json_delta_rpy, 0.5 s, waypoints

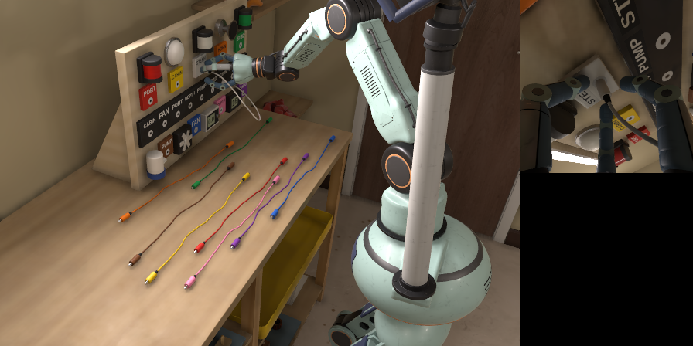R 662 -214 265, 95 26 -19, -32 83 -46, 40, tips 0 -31 147, 23 14 147, -23 13 147. Base. Camera -103 1043 877, 34 -76 -56, -90 -44 4

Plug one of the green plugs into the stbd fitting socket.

{"arm": {"position": {"x": -98.0, "y": -2.7, "z": 41.9}, "rotation": {"roll": -4.2, "pitch": 0.7, "yaw": 4.2}, "grip": 0.19, "thumb": {"thumb_x": 0.0, "thumb_y": 8.9, "thumb_z": 0.5}, "index": {"index_x": -5.0, "index_y": -3.0, "index_z": 0.0}, "middle": {"middle_x": 5.0, "middle_y": -2.0, "middle_z": 0.0}}, "base": {"forward": 0.3, "left": -0.1, "turn_left": 0.0}}
